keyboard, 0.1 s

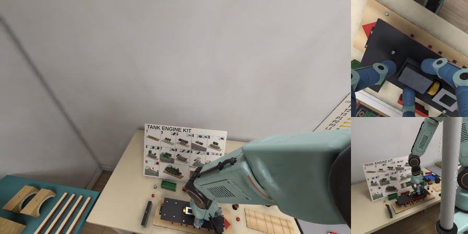R 117 624 157, 17 98 -1, -97 17 17, 40, tips 0 -28 146, 25 13 147, -24 13 147. Base. Camera 716, 0 63 78, 100 0 0

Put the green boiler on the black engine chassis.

> d7 r4 e1 z7 thumb 0 -5 0 index 4 3 -1 middle -5 3 -1
